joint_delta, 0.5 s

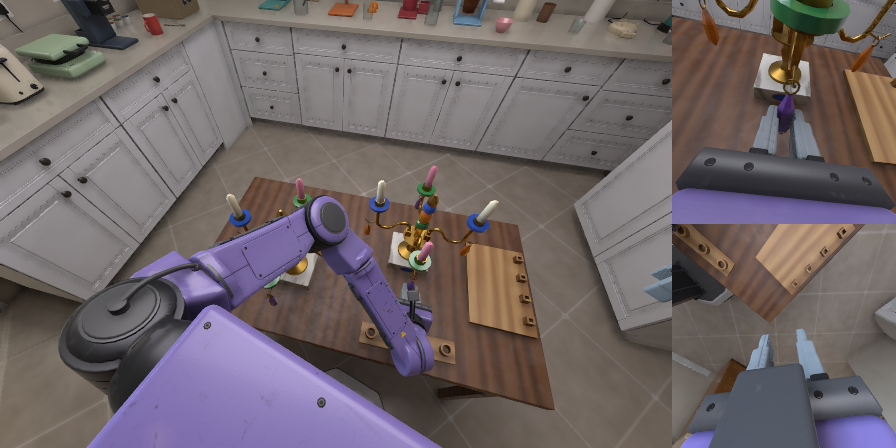R joints 128 61 57 93 -37 -110 -6, 519 -361 406, 0 0 -100, 93 -36 0, 34. L joints 74 -6 49 92 -119 -117 -3, 450 -19 110, 85 19 -49, 22 -98 0, 19. Torso joints 822. Base. Head 29 54. Camera 114 35 808, 51 28 -81, 48 -88 0

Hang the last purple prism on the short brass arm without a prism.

L500499501499504499496522 B500500500 E499500
